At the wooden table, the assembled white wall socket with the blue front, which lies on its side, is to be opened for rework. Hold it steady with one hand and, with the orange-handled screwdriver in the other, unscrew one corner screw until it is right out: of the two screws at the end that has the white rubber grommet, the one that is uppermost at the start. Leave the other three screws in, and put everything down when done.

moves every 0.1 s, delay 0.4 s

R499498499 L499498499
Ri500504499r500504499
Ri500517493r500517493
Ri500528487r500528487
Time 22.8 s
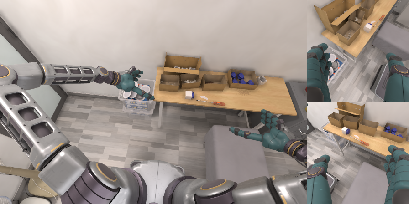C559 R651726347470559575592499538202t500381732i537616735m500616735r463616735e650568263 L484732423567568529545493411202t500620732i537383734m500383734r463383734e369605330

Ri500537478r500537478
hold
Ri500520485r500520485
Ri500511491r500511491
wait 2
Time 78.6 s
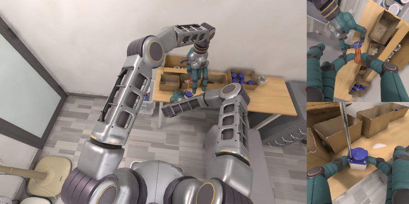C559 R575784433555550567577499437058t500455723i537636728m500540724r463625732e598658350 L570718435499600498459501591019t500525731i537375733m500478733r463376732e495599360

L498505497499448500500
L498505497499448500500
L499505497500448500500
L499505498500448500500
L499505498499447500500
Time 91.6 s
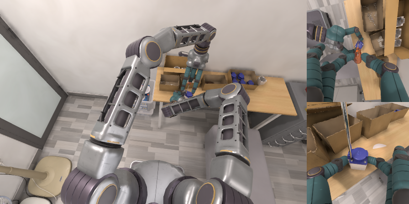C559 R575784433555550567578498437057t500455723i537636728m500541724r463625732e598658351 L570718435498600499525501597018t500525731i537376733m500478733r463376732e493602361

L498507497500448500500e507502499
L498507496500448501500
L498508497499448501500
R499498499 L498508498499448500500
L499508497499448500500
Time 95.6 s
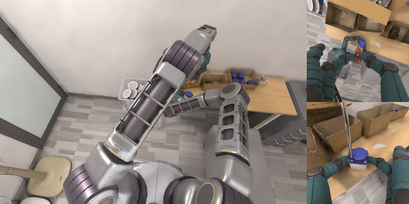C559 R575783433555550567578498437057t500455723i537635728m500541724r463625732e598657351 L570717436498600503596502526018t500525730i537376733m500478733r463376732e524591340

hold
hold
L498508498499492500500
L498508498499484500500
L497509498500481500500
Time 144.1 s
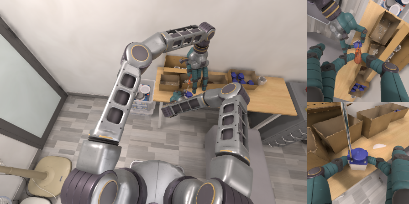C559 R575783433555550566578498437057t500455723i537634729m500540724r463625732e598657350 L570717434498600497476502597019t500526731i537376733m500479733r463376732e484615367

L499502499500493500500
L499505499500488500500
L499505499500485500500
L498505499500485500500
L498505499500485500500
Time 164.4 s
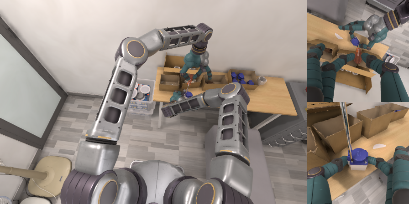C559 R575784433556550566578497437056t500455723i537638727m500540724r463625732e598657350 L570717433503600498401503483019t500526731i537376733m500479733r463376732e480610367

L499499500501546500500
L498500499500547500500e507513501
L499500498500548500500
L499499500501548500500
L499500499501547500500e505511501
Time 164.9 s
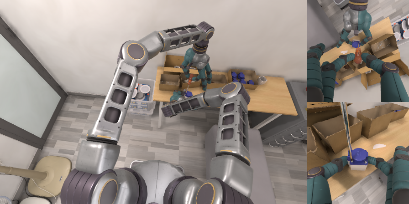C559 R575783433556550566578497437056t500455723i537638727m500540724r463625732e598656350 L569716433500600497425502566019t500526731i537376733m500479733r463376732e481614367

L499499499501547499500
L499499499501541499500
L498500499500523500500
Rt500516495m500479494 L499500499500506500500
L499499499
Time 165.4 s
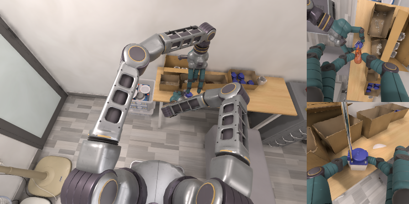C559 R575783433556550566578497437056t500455723i537638727m500540724r463625732e597657350 L569717433497600498507502600019t500526731i537376733m500479733r463376732e482618368

hold
L499501498
L499503499500496500500
L499505498500488500500
L498505498500473500500
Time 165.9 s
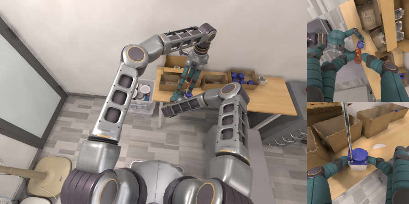C559 R575784433556550566578497437057t500455723i537638727m500540724r463625732e597657350 L569717433497600500545502589019t500526731i537376733m500479733r463376732e482618368

R499498499501500501500 L498505498500459500500e503506500
L498505498500454500500e503508501
L499505497499453500500
L499505497499453500500
L499505498500453501500
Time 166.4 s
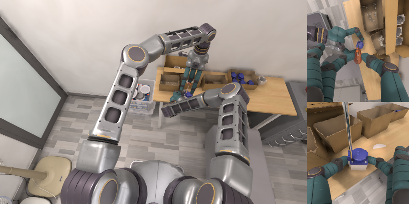C559 R575784433556550566578497437057t500455723i537638727m500540725r463625732e598657351 L569717434497600499526501596019t500526731i537376733m500479733r463376732e482618368

L499504498500454501500e504504500
L499504497499454500500
L499504497499454500500
L499504498499454500500
L499504498499454500500
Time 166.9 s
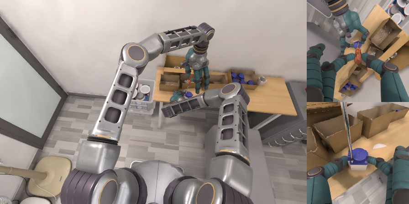C559 R575784433555550567578498437057t500455723i537638727m500540725r463625732e598657351 L569717433499600498444501583019t500526731i537375733m500479733r463376732e482615368

L498504498500454500500e501501501
L498504498500454500500e500502501
L499504498499454500500
L499504498499454499500
L499503498499455500500
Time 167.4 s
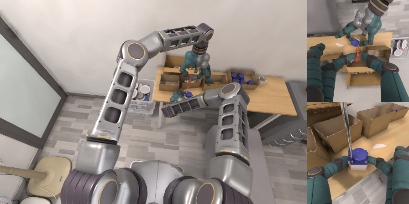C559 R575784433555550567578498437057t500455723i537638727m500540725r463625732e598658351 L570718433502600498401502510019t500526731i537375733m500479733r463376732e481612367

L498504499499455500500e505500499
L499504499499454500500e505501499
L499504499500453499500e504499499
Rt500515495m500478492 L499504499500453500500
L498504498500454500500
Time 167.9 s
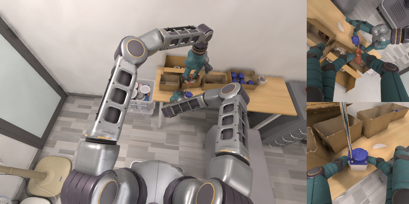C559 R575784433555550567578498437057t500456723i537638727m500540725r463625732e598657351 L570717433503600501427502431019t500526731i537375733m500479733r463376732e481607366

L499504498500454500500
L498503498500454500500
L499503499500454499500e510502499
L499504499500455499500
L498504499500455500500
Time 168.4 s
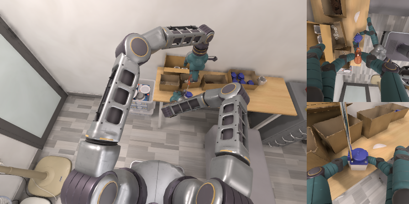C559 R575784433555550567578498437056t500456723i537638727m500540725r463625732e598657351 L570717433502600503505503400019t500526731i537376733m500479733r463376732e483602364

L498504498500454500500
L498504498500454500500e513504498
L498503498500454500500e512506499
L498504499500460500500
L499504498500477500500
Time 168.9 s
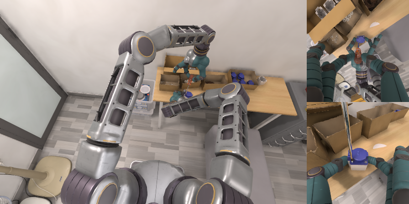C559 R575784433555550567578498437056t500456723i537638727m500540725r463625732e598657351 L570717434500600504579502439019t500526731i537375733m500479733r463376732e488598361

L499504498
hold
hold
L498503497
L498502495500503500500
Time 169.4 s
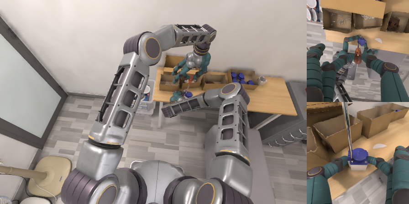C559 R575783433555550567578498437056t500456723i537638727m500540725r463625732e598657351 L570717434498600502600501506019t500526731i537376733m500479733r463376732e493596359

L498501496500520500500
L498501497500539500500
R499498500 L498501498500549500500e490513509
L499500498500551500500
L499500498499550499500
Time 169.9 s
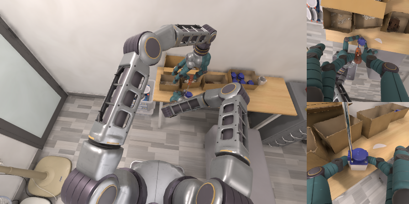C559 R575783433555550567578498437056t500456723i537638727m500540725r463625732e598657351 L570717433498600503600502504019t500526731i537376733m500479733r463376732e492596359

L499500498499548499500
L498500499499547500500e492517507
L499500498500547500500
L498500498500547500500
L498499498499547500500e495520507
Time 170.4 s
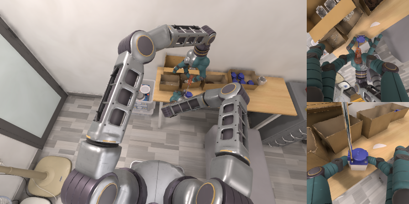C559 R575784433555550567578498437056t500456723i537638727m500540725r463625732e598657350 L570717433500600504568503427019t500526731i537376733m500479733r463376732e486598362

L498500498499546500500
L498500499500546500500e497521507
L498499499500547500500
L498500498500547500500e501520505
L498500498500546500500
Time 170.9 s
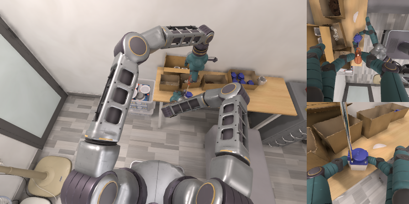C559 R575783433555550567578498437056t500456723i537638727m500540725r463625732e598657351 L570717432503600502483503401019t500526731i537376733m500479733r463376732e481603365

L498500498500545500500
L498499499500545500500
L498500499501545500500e508516503
L498500499501545500500
L498500499501545500500
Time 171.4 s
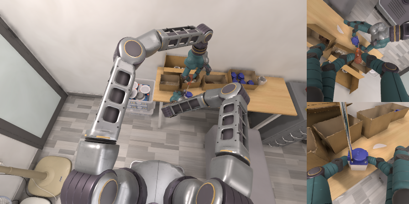C559 R575783433555550567578498437056t500456723i537638727m500540724r463625732e598657350 L570717432503600499412503452019t500526731i537376733m500479733r463376732e478610367

L498500499501546500500e509513502
L499499499501547500500
L498500499501547500500
L498499499501547500500e508511501
L499499500501547500500
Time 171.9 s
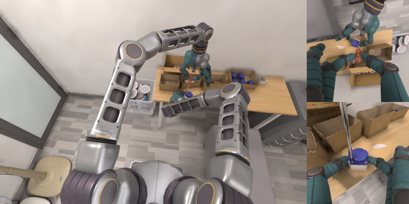C559 R575783433555550567578498437056t500456723i537638727m500540724r463625732e598657350 L569717432502600497407503537019t500526731i537376733m500479733r463376732e479614368

L498500500500546500500
L499499499500534500500
L499500498501515500500
hold
hold
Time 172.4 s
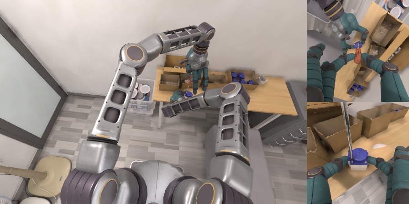C559 R575783433555550567578498437056t500456723i537638727m500540724r463625732e598657350 L569716432499600498473502596019t500526731i537376733m500479733r463376732e481617368

hold
L499502499500496500500
L499504499500491500500
L499505498499480500500e505511501
L498505498499470500500e503509501
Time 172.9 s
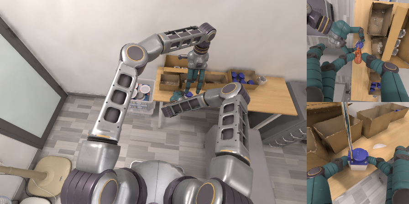C559 R575783433555550567578498437056t500456723i537638727m500540724r463625732e598657350 L569716432497600499505501600019t500526731i537376733m500479733r463376732e481617368

L498505498500465500500e503505501
L498504498500464500500e504504501
L499504498500464500500e503506501
L498504498499464500500e502503500
L498504498499464500500e504502500
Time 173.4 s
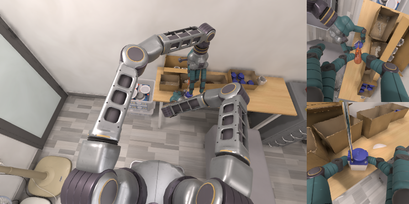C559 R575784433555550567578498437056t500456723i537638727m500540724r463625732e598658351 L569718433498600498477502597019t500526731i537376733m500479733r463376732e481618368

L498504498499464500500e503505501
L499504498500464500500
L499504498500465500500
L499505498499465500500
L498505498499464500500
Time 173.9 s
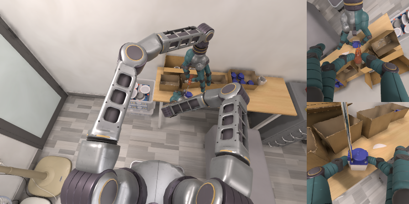C559 R575784433555550567578498437056t500456723i537638727m500540724r463625732e598658351 L569718433500600498422502562019t500526731i537376733m500479733r463376732e480616368

L498505499499464500500
L498505498499464500500e502505501
L499505498499464500500
L499505498499464500500
L498505499499463500500
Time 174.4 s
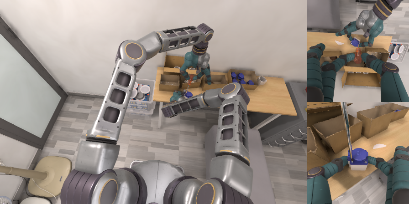C559 R575784433555550567578498437056t500456723i537638727m500540724r463625732e598657351 L570717432502600499400502501018t500526731i537376733m500479733r463376732e479612368

L498505499500466500500
L498505499500479500500
L497505498499492500500
hold
hold
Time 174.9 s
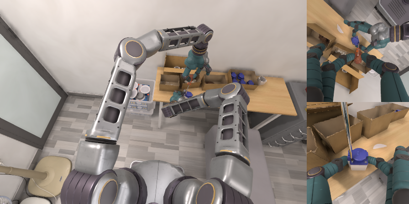C559 R575784433555550567578498437056t500456723i537638727m500540725r463625732e598657351 L570717433503600500421502438019t500526731i537376733m500479733r463376732e479609367

L498505498500481500500e504507502
L498505499500464500500e505504501
L498504499499457500500e507501499
L498504499499457500500e509499498
L498504499500457500500e508500499
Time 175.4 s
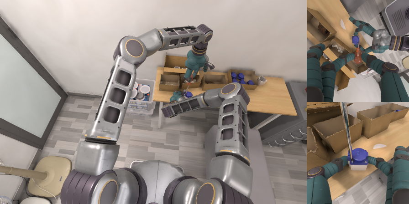C559 R575784433555550567578498437056t500456723i537638727m500540725r463625732e598657351 L570717433504600501434503425019t500526731i537376733m500479733r463376732e479607367

L498504498500457500500
L498504498499457500500
L498504499499457500500
L499504499500457500500
L499504499500458500500e511503498
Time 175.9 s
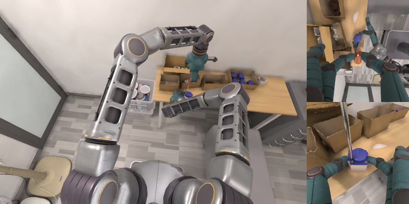C559 R575784433555550567578498437056t500456723i537638727m500540725r463625732e598657351 L570717433502600503501503400019t500526731i537376733m500479733r463376732e481604365

L498505498500458500500e511505499
L498505498500457500500e512504498
L498504498500457500500
L499505498500458500500
L499505498500458500500
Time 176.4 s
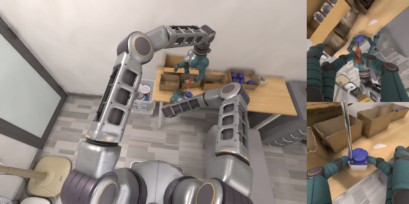C559 R575784433555550567578498437056t500456723i537638727m500540725r463625732e598657351 L570717433500600504572502430019t500526731i537376733m500479733r463376732e486600363

L499505497500460500500e512506499
L498504498500475500500
L497504498500491500500
hold
hold
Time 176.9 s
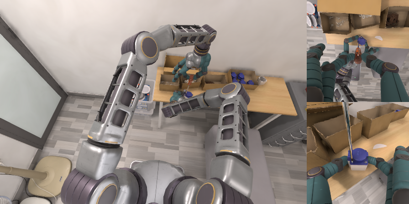C559 R575783433555550567578498437056t500456723i537638727m500540724r463625732e598657351 L570717433498600503600502502019t500526731i537376733m500479733r463376732e491597360

L499502497
L499500497500503500500
L499499498500520500500
L499498498500539500500
L499499498500548500500e492513508
